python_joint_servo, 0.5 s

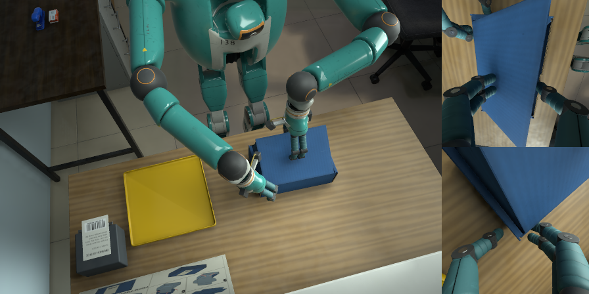R joints 82 30 -75 52 101 -66 -23, 589 -56 832, 1 34 -94, 56 77 29, 40, tips 0 -29 146, 12 28 147, -12 28 147. L joints 79 37 -63 92 72 -91 67, 494 60 907, 11 -2 -99, -99 2 -11, 65, tips 0 42 145, 12 -40 147, -12 -40 146. Torso joints 481. Base. Camera 924 -196 1774, -48 5 -88, 22 97 -6
right.servo_j([1.423, 0.528, -1.308, 0.913, 1.755, -1.147, -0.395])
right.gripper.move(0.040)
right.move_thumb(0.000, -0.029, 0.146)
right.move_index(0.012, 0.028, 0.147)
right.move_middle(-0.012, 0.028, 0.147)
left.servo_j([1.381, 0.642, -1.098, 1.606, 1.264, -1.589, 1.178])
left.gripper.move(0.065)
left.move_thumb(0.000, 0.042, 0.145)
left.move_index(0.012, -0.040, 0.147)
left.move_middle(-0.012, -0.040, 0.146)
torso.move(0.481)
base.move(0.000, 0.000, 0.000)

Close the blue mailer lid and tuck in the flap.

right.servo_j([1.423, 0.527, -1.308, 0.912, 1.755, -1.147, -0.397])
right.move_index(0.012, 0.027, 0.147)
left.servo_j([1.307, 0.702, -1.191, 1.872, 0.959, -1.494, 1.399])
left.gripper.move(0.050)
left.move_thumb(0.000, 0.038, 0.145)
